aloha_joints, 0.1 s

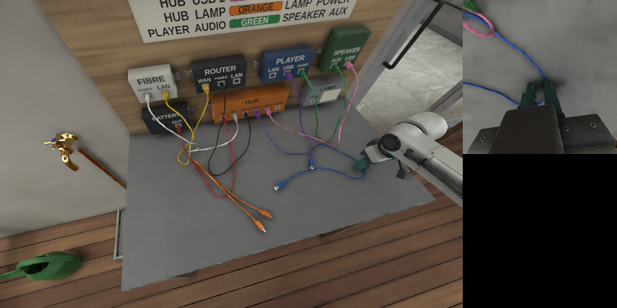R joints 92 59 -101 96 57 -78 9, 716 -356 18, 10 0 -99, 1 -100 0, 18. Torso joints 494. Base. Head -14 57. Camera 510 178 602, 53 -13 -84, -24 -97 0
[1.600, 1.030, -1.769, 1.677, 0.995, -1.357, 0.162, 0.19, 0.494, 0.000, 0.000, 0.000, -0.244, 0.995]

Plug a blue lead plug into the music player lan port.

[1.600, 1.032, -1.767, 1.680, 0.997, -1.360, 0.163, 0.42, 0.494, 0.000, 0.000, 0.000, -0.244, 0.995]
